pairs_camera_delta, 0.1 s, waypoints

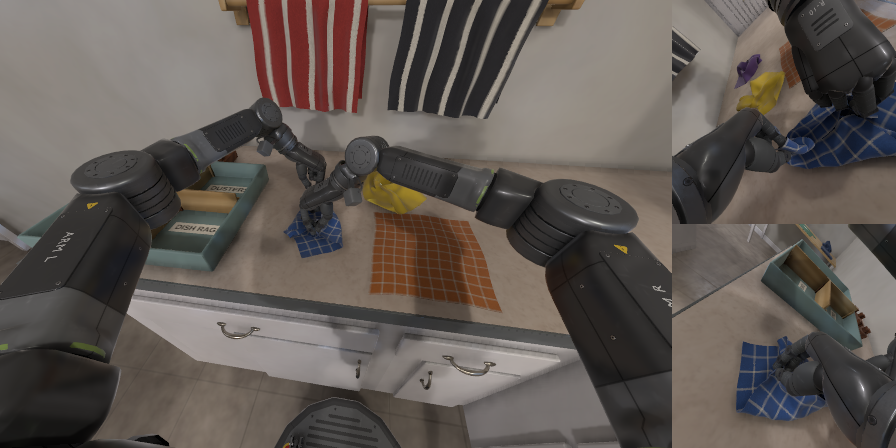R -45 9 562, 0 72 70, -99 -10 10, 0, tips 19 48 121, 26 57 126, 6 51 123, -10 43 56, -22 42 51. L -65 -98 650, 0 72 69, -100 3 -2, 0, tips 11 -42 124, 17 -52 126, 6 -45 63, -10 -43 56, -22 -42 51. Base. Head 8 42. Camera 429, 0 -72 -70

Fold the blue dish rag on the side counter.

R: position x=+10 y=-1 z=-42 rotation rx=+0.0 ry=+0.4 rz=+0.0 thumb thumb_x=+2 thumb_y=+30 thumb_z=-20 index index_x=-7 index_y=-24 index_z=-12 middle middle_x=-2 middle_y=-14 middle_z=-10 ring ring_x=+0 ring_y=+0 ring_z=+0 little little_x=+1 little_y=-1 little_z=+1 | L: position x=+10 y=-22 z=-35 rotation rx=+0.1 ry=-0.6 rz=-1.1 grip=+1 thumb thumb_x=+7 thumb_y=-22 thumb_z=-9 index index_x=+3 index_y=+23 index_z=-11 middle middle_x=+0 middle_y=+0 middle_z=+0 ring ring_x=+0 ring_y=+0 ring_z=+0 little little_x=+1 little_y=+0 little_z=+0 | base forward=+0 left=+0 turn_left=+0.0 | head pan=+0.4 tilt=-0.1
